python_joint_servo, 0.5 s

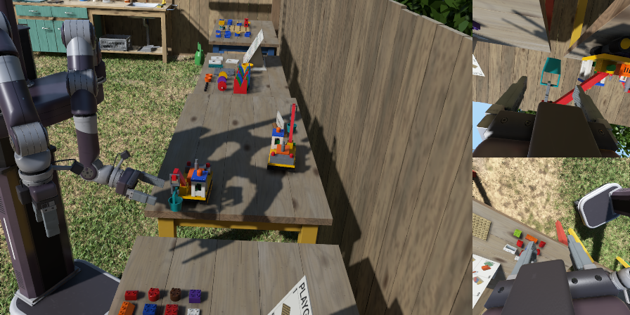R joints 20 45 12 84 1 38 89, 494 -343 1056, 0 1 -100, -95 32 1, 63. L joints -44 59 72 39 73 -70 169, 480 61 930, 86 42 -29, -43 90 2, 94. Torso joints 882. Base. Camera 1287 -825 1677, -44 77 -46, 86 52 4
right.servo_j([0.343, 0.794, 0.211, 1.474, 0.011, 0.667, 1.549])
right.gripper.move(0.063)
left.servo_j([-0.770, 1.031, 1.250, 0.686, 1.277, -1.218, 2.947])
left.gripper.move(0.094)
torso.move(0.882)
base.move(0.000, 0.000, 0.000)

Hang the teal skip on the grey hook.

left.servo_j([-0.835, 0.985, 1.280, 0.721, 1.336, -1.234, 2.962])
base.move(0.000, 0.000, -0.001)
